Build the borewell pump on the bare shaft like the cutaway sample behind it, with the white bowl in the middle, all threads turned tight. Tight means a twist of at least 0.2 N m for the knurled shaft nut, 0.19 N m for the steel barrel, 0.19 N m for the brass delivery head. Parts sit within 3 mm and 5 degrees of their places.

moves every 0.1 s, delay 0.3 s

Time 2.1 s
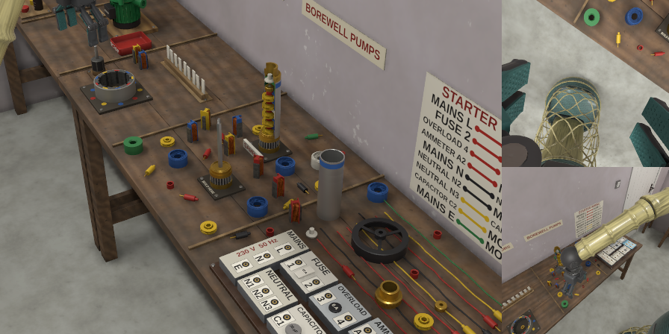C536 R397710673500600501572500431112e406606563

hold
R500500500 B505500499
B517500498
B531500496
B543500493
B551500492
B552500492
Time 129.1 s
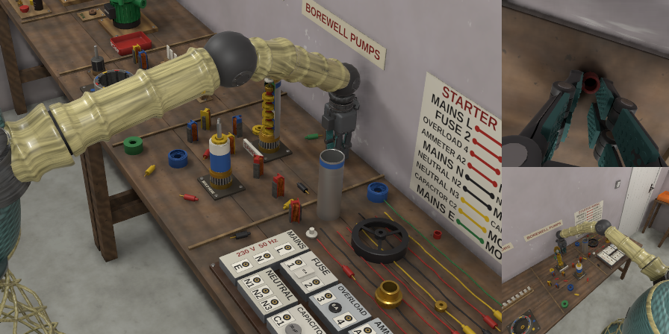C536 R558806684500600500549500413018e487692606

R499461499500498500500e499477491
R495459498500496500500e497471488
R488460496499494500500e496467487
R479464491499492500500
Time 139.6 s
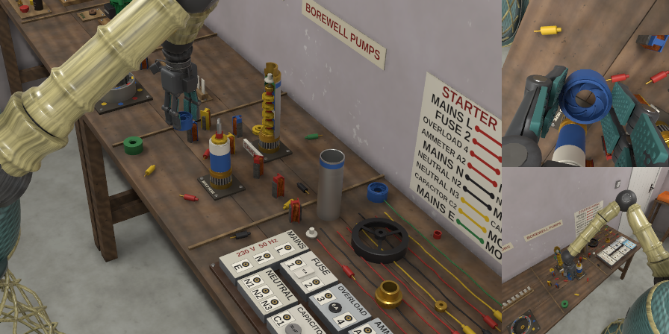C536 R454771676500600501571499570050e473639581

R528472476499483500500
R527475478499485500500
R524479481500488500500
R520488483500491500500
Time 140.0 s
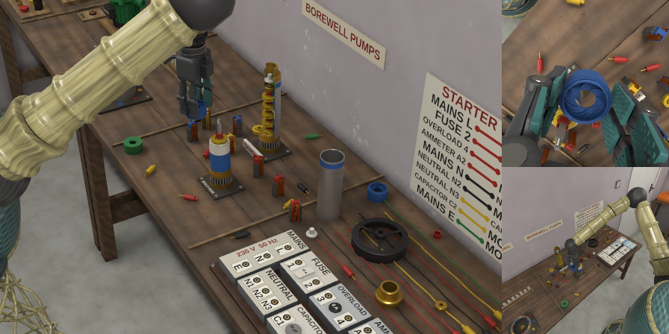C536 R465755666500600501548499588050e478639562

R517499486499494500500e506508483
R510508492499497499500e506508493
R503512498e504505501
R499508501e502502503
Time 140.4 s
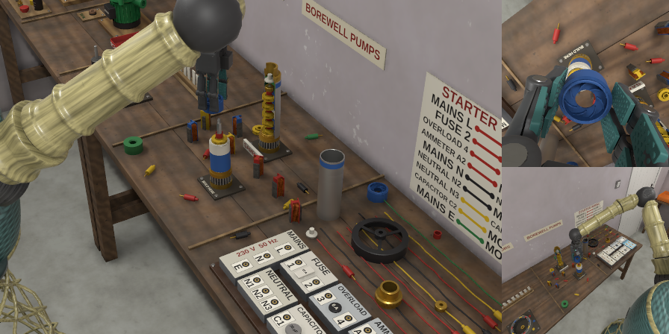C536 R476746657500600501530499595050e480641547

R499502501500500500500e500501501
hold
hold
R499500500
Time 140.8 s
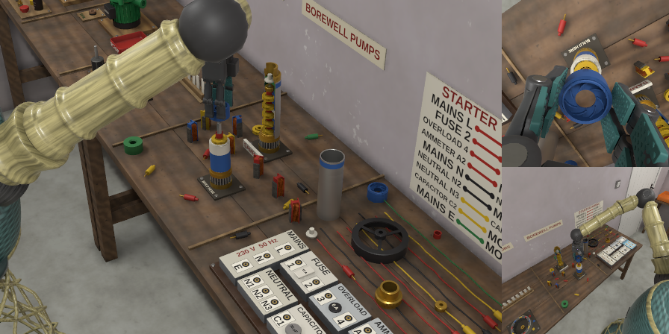C536 R479750655500600500527500596050e482644545

hold
hold
R498500500
hold
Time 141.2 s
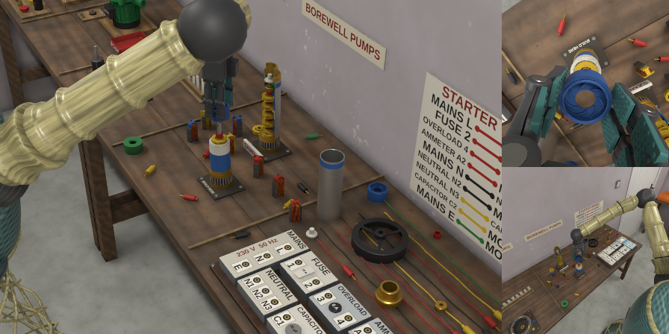C536 R479750655500600500527500596050e482644545

R499499501
hold
hold
R500505500
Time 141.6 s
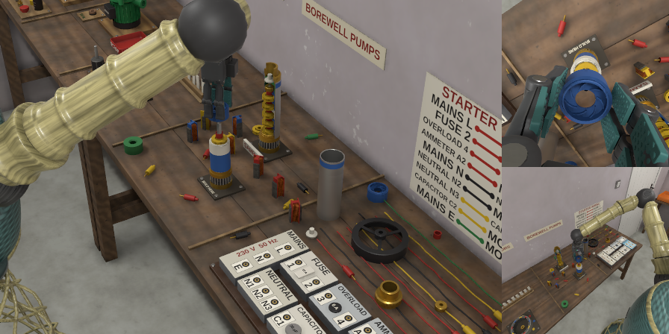C536 R478750655500600500527500596050e482644545

R500510500
R500511501
R500510501
R499510500
